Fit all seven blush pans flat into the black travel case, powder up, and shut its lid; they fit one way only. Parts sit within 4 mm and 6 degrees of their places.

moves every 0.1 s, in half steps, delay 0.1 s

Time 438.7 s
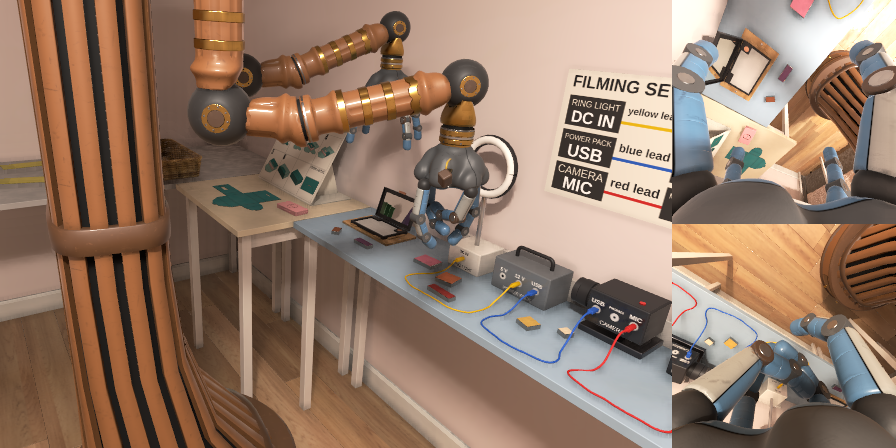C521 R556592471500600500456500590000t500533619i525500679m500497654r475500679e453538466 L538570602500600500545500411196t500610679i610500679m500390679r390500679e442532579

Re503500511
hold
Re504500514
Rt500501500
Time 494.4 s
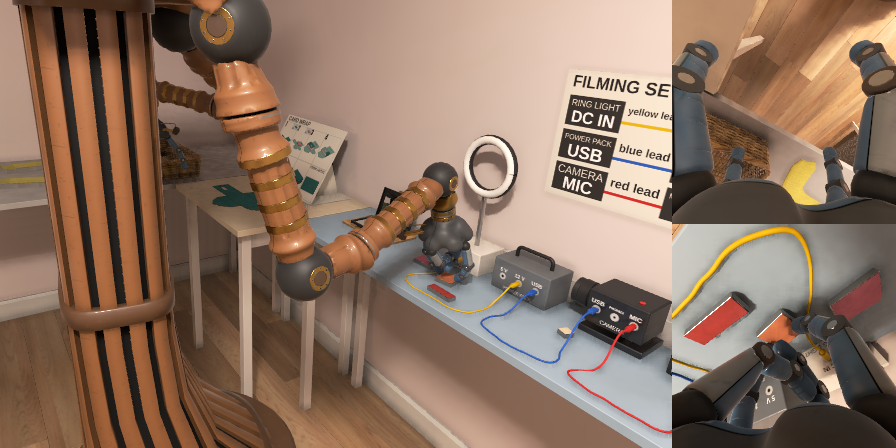C521 R582647549524594524567466566000t500534617i527499681m500495653r473500681e491612466 L338627702500600500545500411196t500610679i610500679m500390679r390500679e433565661

R507496485
R511498480
R513498479
R509490486e513496492
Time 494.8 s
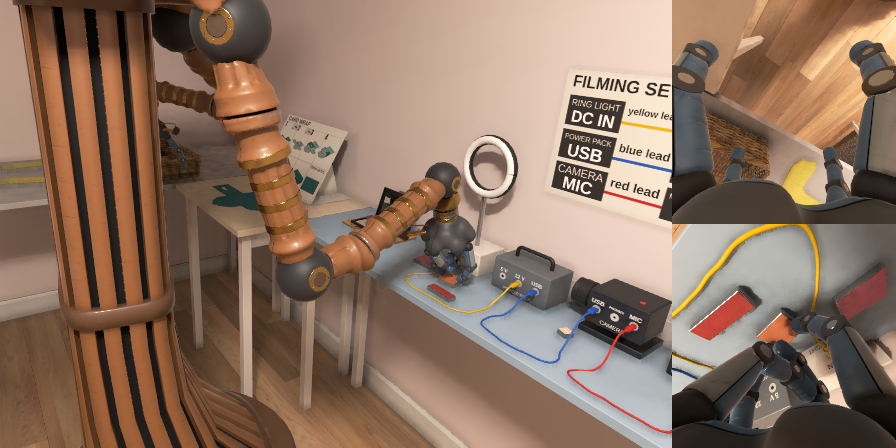C521 R584646547524594524567466566000t500534617i527499681m500495653r473500681e491612465 L338627702500600500545500411196t500610679i610500679m500390679r390500679e433565661

R502482494
R499478497
R499476497
R501482498
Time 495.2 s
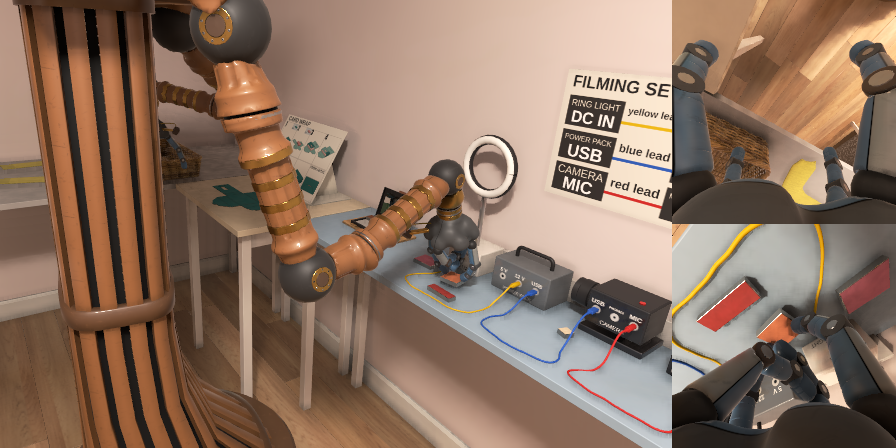C521 R585644545524594524567466566000t500534617i527499681m500495653r473500681e493611464 L338627702500600500545500411196t500610679i610500679m500390679r390500679e433565661

hold
hold
hold
R484486492
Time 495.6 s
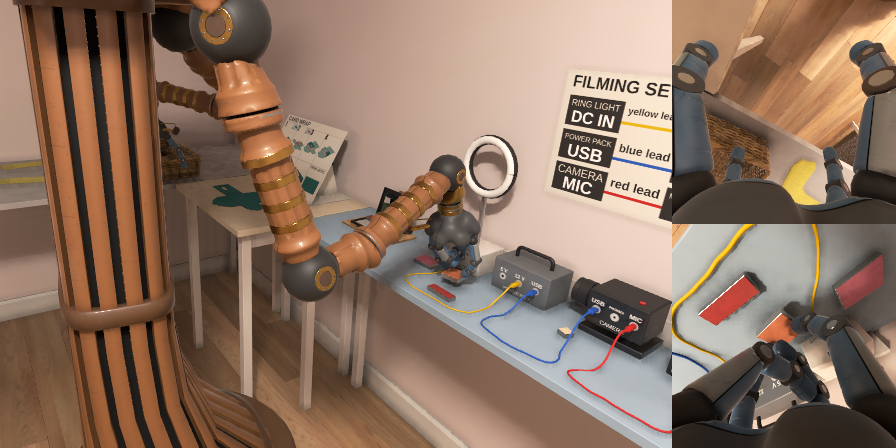C521 R585641545524594524567466566000t500534617i527499681m500495653r473500681e494611464 L338627702500600500545500411196t500610679i610500679m500390679r390500679e433565661

R467474491
R445468501
R427470516500502500500
R415476535500504500500
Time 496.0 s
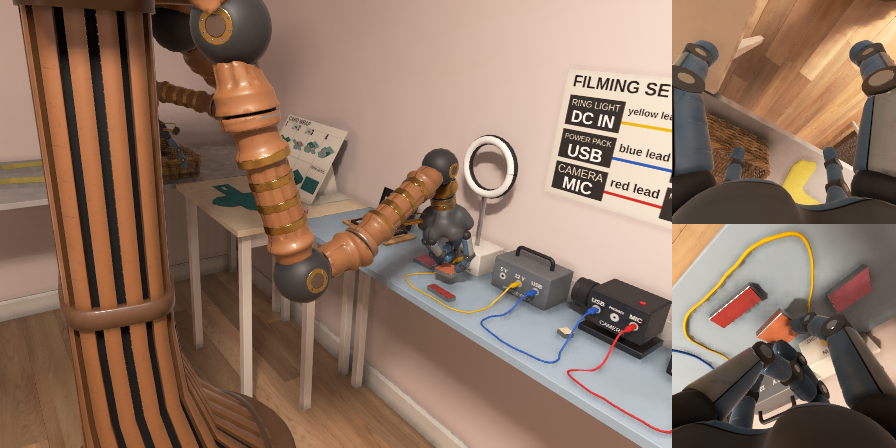C521 R578637545524594524567466566000t500534617i527499681m500495653r473500681e489612465 L338627702500600500545500411196t500610679i610500679m500390679r390500679e433565661

R411482552500504500500
R415488564499506502500
R421492573499506502500
R427496579500504500500e528492518
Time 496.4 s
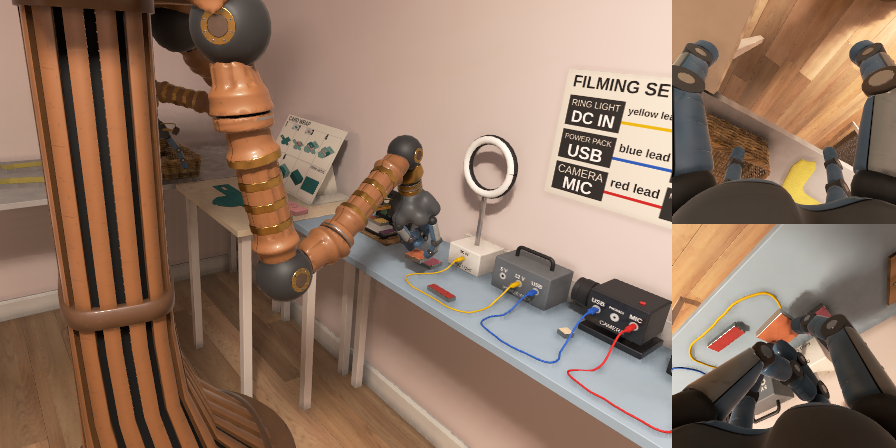C521 R560633556525594523570466563000t500534617i527499681m500495653r473500681e482614469 L338628702500600500545500411196t500610679i610500679m500390679r390500679e433565661

R433496581500504500500
R436496584500504500500
R438496589502504501500
R444498591501504503500
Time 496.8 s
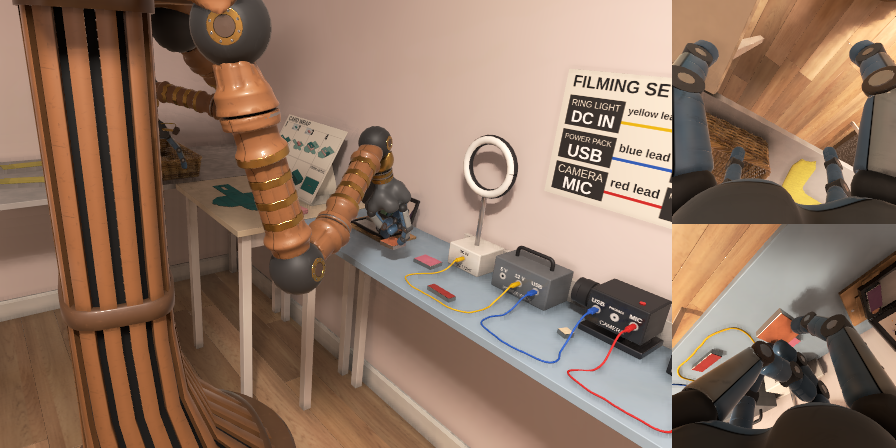C521 R545632575526594521572466561000t500534617i527499681m500495653r473500681e489612474 L338627702500600500545500411196t500610679i610500679m500390679r390500679e433565661

R450498593501504503500
R455498597502504501500
R459500598504504501500e549462573
R464500600504504501500
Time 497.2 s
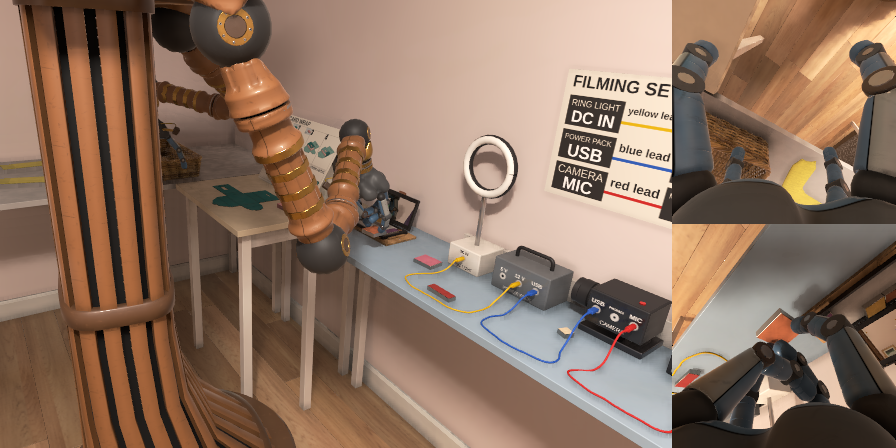C521 R534632596527594519575467558000t500534617i527499681m500495653r473500681e501606487 L338627702500600500545500411196t500610679i610500679m500390679r390500679e433565661

R470500602504504501500
R476502604504504501500
R485506602502504501500
R495508597
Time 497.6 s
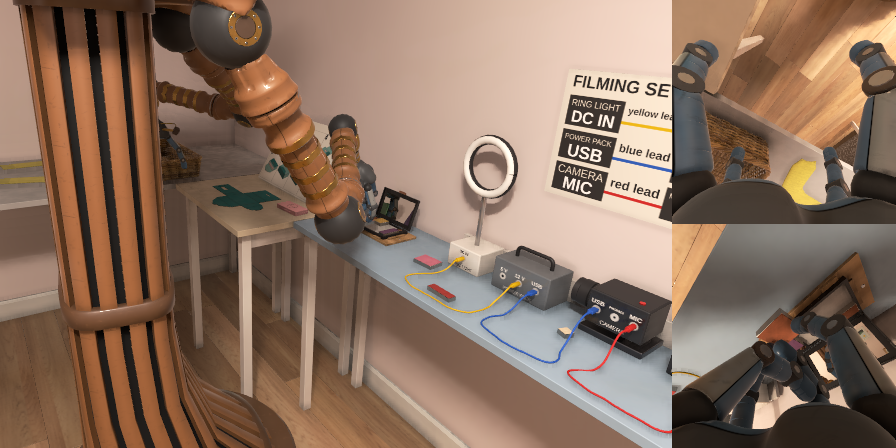C521 R527633619527594518577467555000t500534617i527499681m500495653r473500681e508596506 L338627702500600500545500411196t500610679i610500679m500390679r390500679e433565661

R504510588504500501500
R514514566e507458555
R516516546504500501500e506468538
R518514527
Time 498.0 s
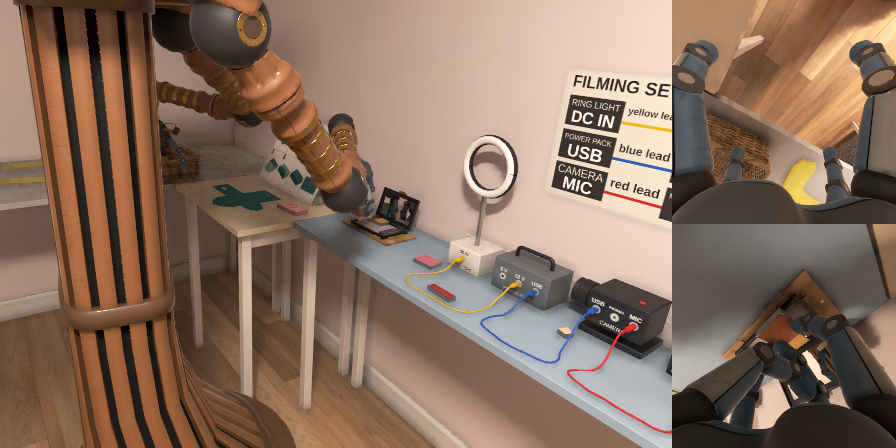C521 R528636638528595517578467554000t500534617i527499681m500495653r473500681e510585522 L338628702500600500545500411196t500610679i610500679m500390679r390500679e433565661

R516512516
R513506506
hold
hold
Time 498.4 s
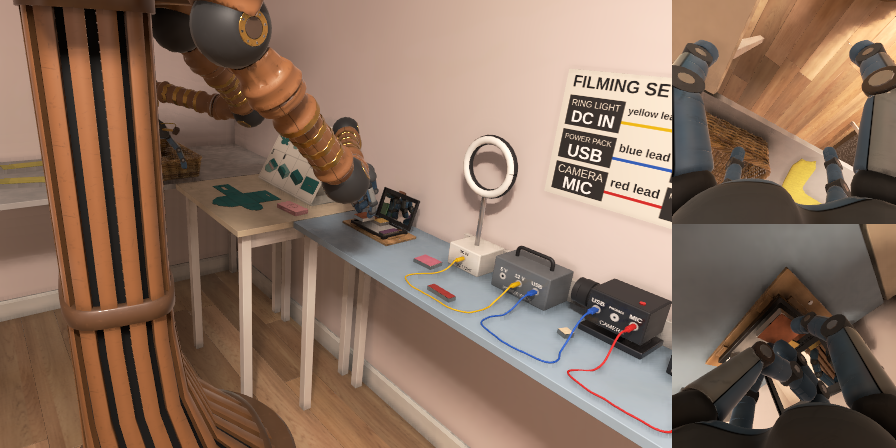C521 R531639643527594518578467553000t500534617i527499681m500495653r473500681e510582526 L338627702500600500545500411196t500610679i610500679m500390679r390500679e433565661

hold
hold
hold
R501498496
hold
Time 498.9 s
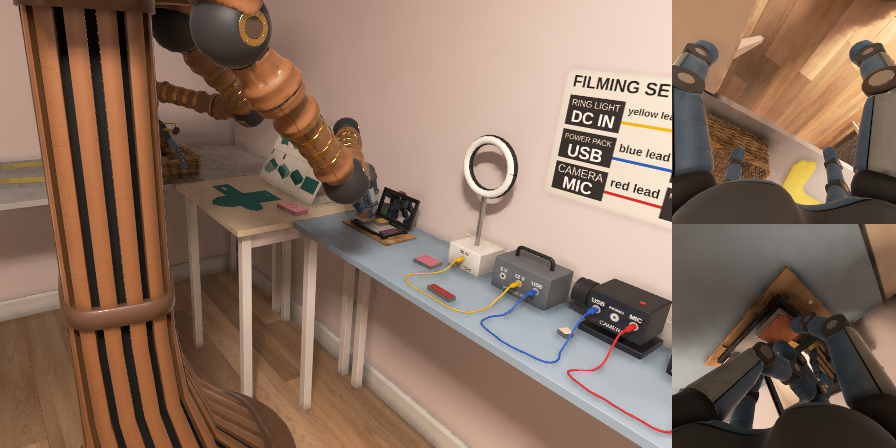C521 R531639643527594519578467553000t500534617i527499681m500495653r473500681e510582526 L338627702500600500545500411196t500610679i610500679m500390679r390500679e433565661

hold
hold
R500498500
R500500500
R501502498
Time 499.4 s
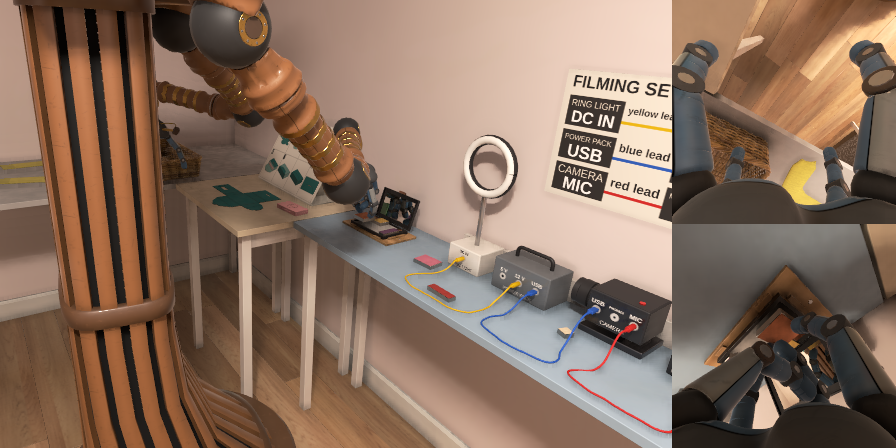C521 R531640643527594519578467553000t500534617i527499681m500495653r473500681e510582526 L338627702500600500545500411196t500610679i610500679m500390679r390500679e433565661

R501504498
R499504497501500498500
R499504497
hold
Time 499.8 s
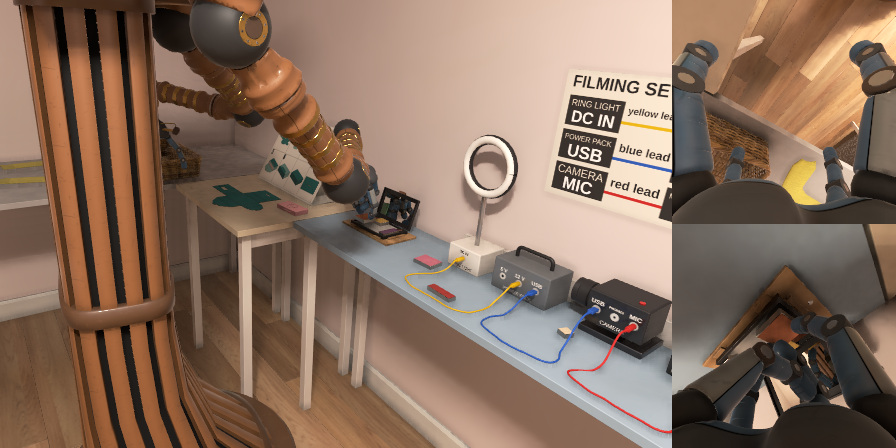C521 R531641644528594519578467553000t500534617i527499681m500495653r473500681e510582526 L338627702500600500545500411196t500610679i610500679m500390679r390500679e433565661

R499500497
R499500497
R499502497
R499504497
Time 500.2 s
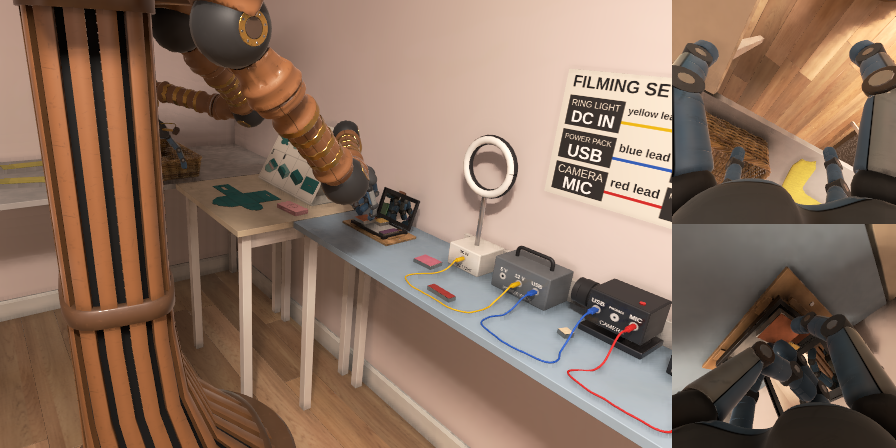C521 R531642644528594519578466553000t500534617i527499681m500495653r473500681e510582526 L338627702500600500545500411196t500610679i610500679m500390679r390500679e433565661

R499506497
R498506499
R497502501
hold
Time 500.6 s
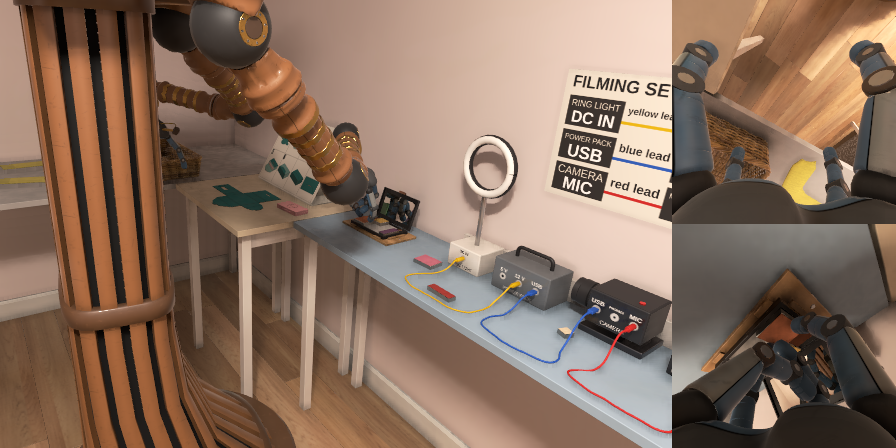C521 R531643644528594519578466553000t500534617i527499681m500495653r473500681e509583526 L338627702500600500545500411196t500610679i610500679m500390679r390500679e433565661

hold
hold
hold
Rt500500502i503500500m500496496r497500500
Rt500500503
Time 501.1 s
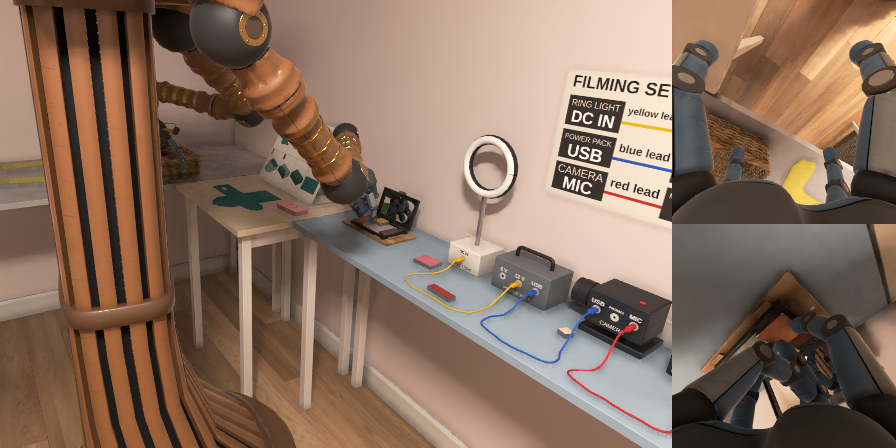C521 R531643644528594519578466553000t500534617i527499681m500495653r473500681e509582526 L338627702500600500545500411196t500610679i610500679m500390679r390500679e433565661

Rt500500504
R499498497i503500500m500496497r497500500
Rt500500501i503501500r497500500
Rt500499500m500496497r497500500
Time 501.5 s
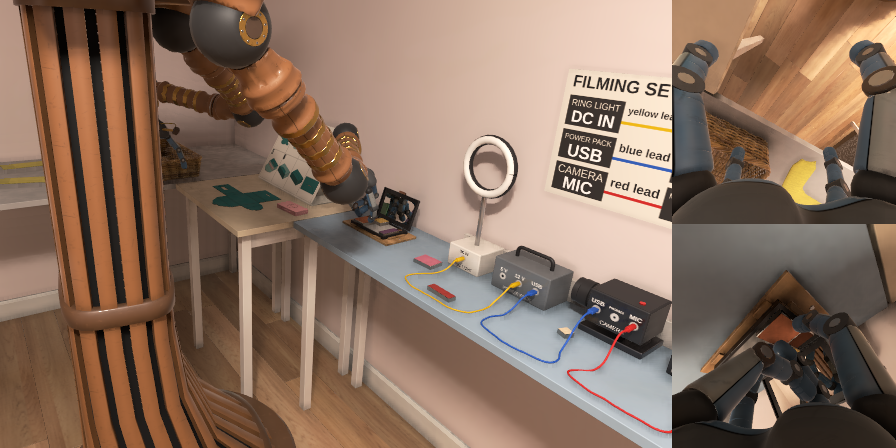C521 R531643644528594519578466553000t500534617i530499681m500495653r470500681e509582526 L338627702500600500545500411196t500610679i610500679m500390679r390500679e433565661

Ri503501500r497500500
Rt500500501
Rm500496497r499500499
Rt500501502i501500499
Rt500501503i500500499r500500499
Rt500501504r501500499
Rt500501505i503500500r497500500
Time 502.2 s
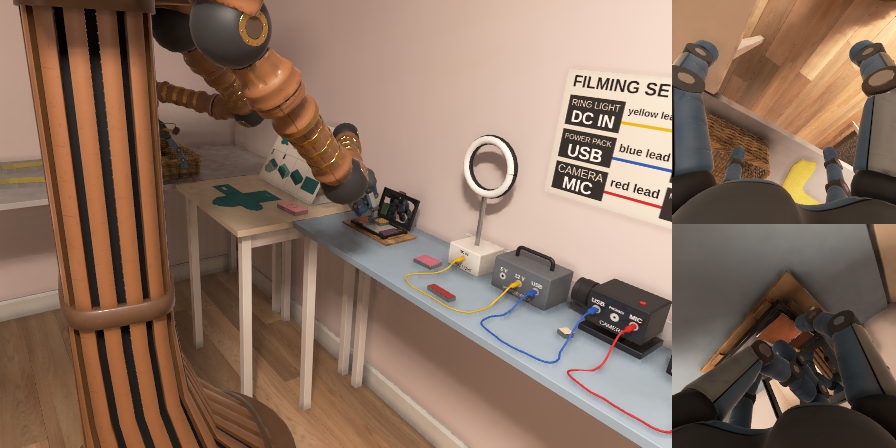C521 R531643644528594519578466553000t500533616i533500680m500494652r467500680e509582526 L338627702500600500545500411196t500610679i610500679m500390679r390500679e433565661

Ri503500500r497500500
Rt500500501i507500502m500496497r493500502
Rt500499500i507500502m500496497r493500502
Ri507500502r493500502
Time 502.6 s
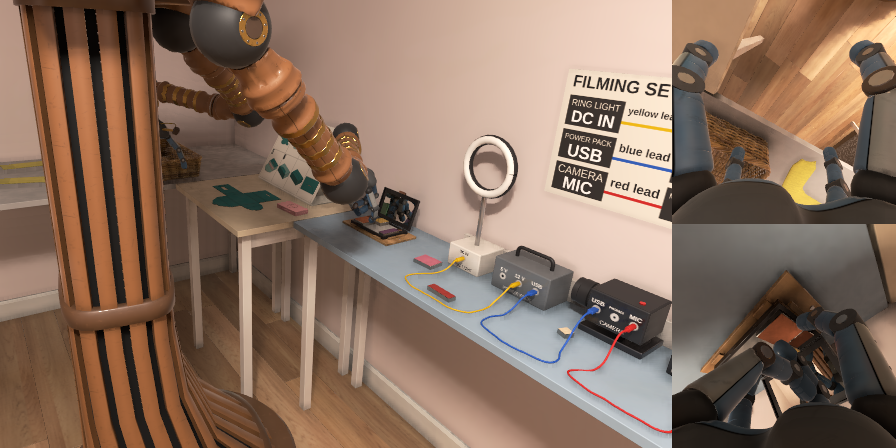C521 R531643644528594519578466553000t500534617i536500680m500495653r464500680e509582526 L338627702500600500545500411196t500610679i610500679m500390679r390500679e433565661

Rt500500501i507500502m500496497r493500502
Ri507500502m500496497r493500502
Rt500501503i507500502m500496497r493500502
Ri507500501r493500501
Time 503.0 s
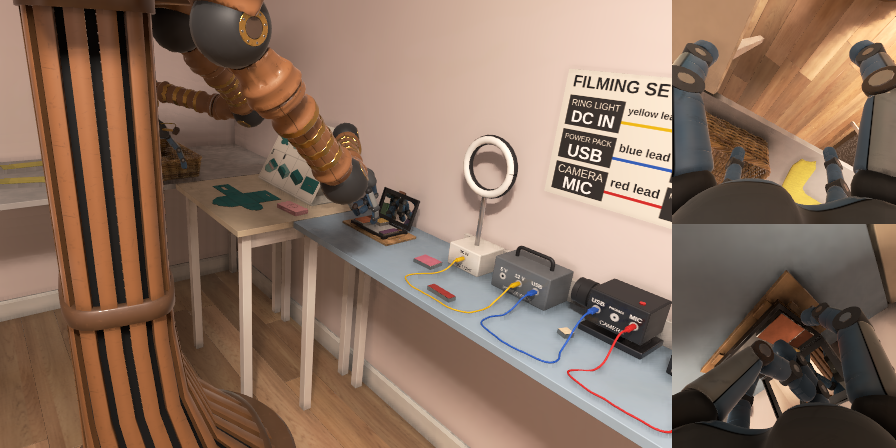C521 R531643644528594519578466553000t500533616i545500683m500494652r456500682e509582526 L338627702500600500545500411196t500610679i610500679m500390679r390500679e433565661

Rt500501504i507500501r493500501
Ri507500501r493500501
Rt500500501i507500501r493500501
Rt500499500i506500501r493500501
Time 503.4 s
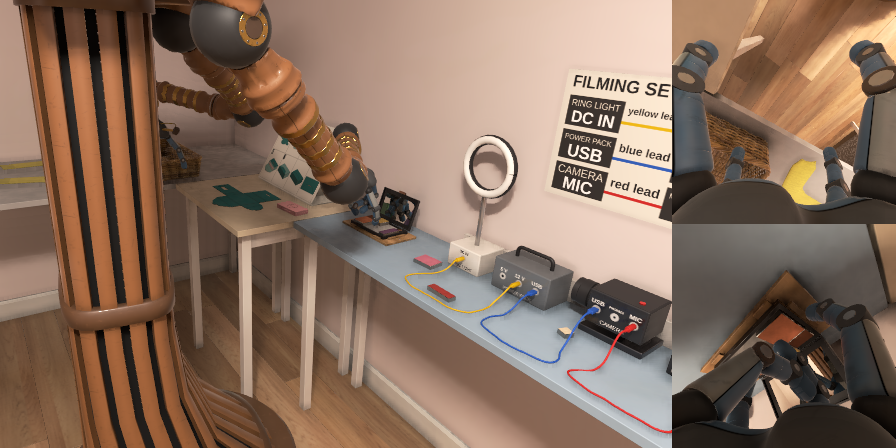C521 R531643644528594519578466553000t500533617i552500684m500495653r449500684e509582526 L338627702500600500545500411196t500610679i610500679m500390679r390500679e433565661

R499496496t500500502i512500500m500491493r487500500
R497480489t500501503i512500500m500492493r488500500
R496464480t500502504i511500500m500492493r488500500
R503454459i511500499m500492493r488500499
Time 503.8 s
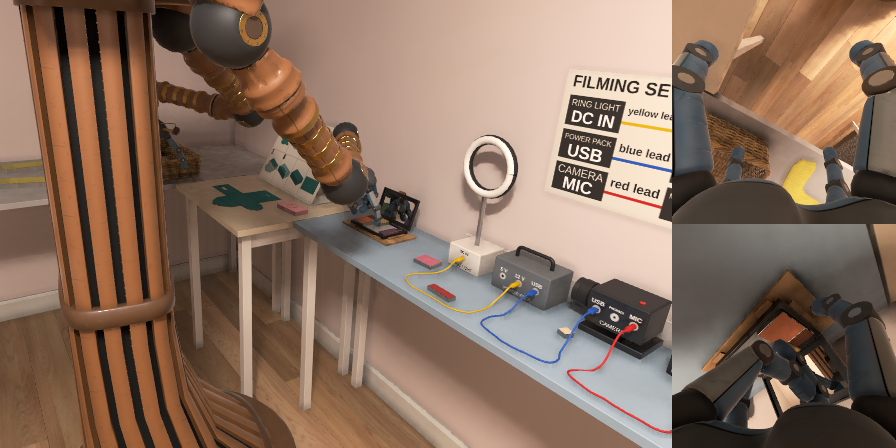C521 R531642643528594519578466553000t500533617i563500685m500493652r436500684e509583525 L338628702500600500545500411196t500610679i610500679m500390679r390500679e433565661

R513454435500502500500t500501505i510500499r489500499
R524460415498510499500t500501505i510500498r490500498e515526448
R532470405499520497500i510500498r490500498e510528444
R537480403497524495500i510500498r490500498
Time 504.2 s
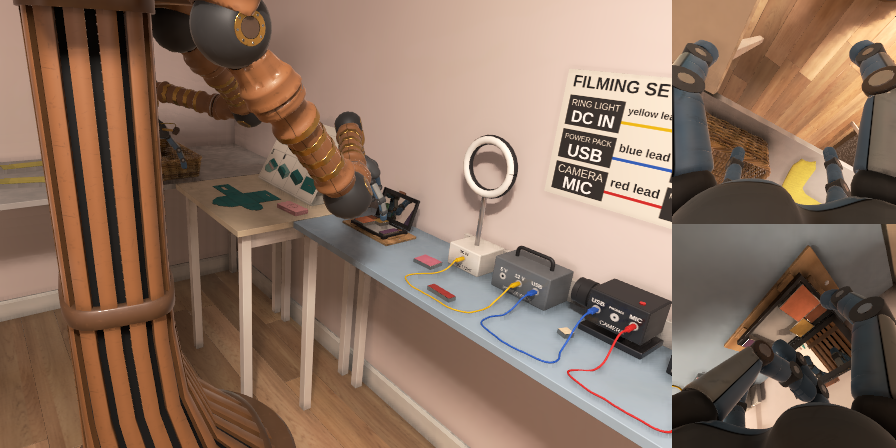C521 R533633633528594519578466552000t500533617i574500684m500494652r425500684e512588515 L338628702500600500545500411196t500610679i610500679m500390679r390500679e433565661

R537486401497526495500i511500498r489500498
R542490400497528495500i511500497r489500497
R544492401498528493500i510500497r491500497
R544494401496528492500i507500498r494500498e491524453
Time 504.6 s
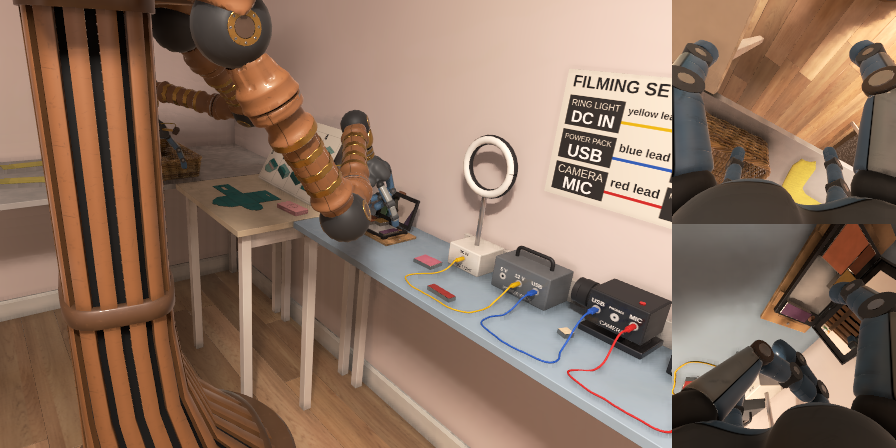C521 R541629612534593514585463537000t500534616i586500682m500494652r413500682e510597501 L338627702500600500545500411196t500610679i610500679m500390679r390500679e433565661

R546496401496526494500
R548496402496526494500i502500499
R548498402496528494500
R548498402496528494500
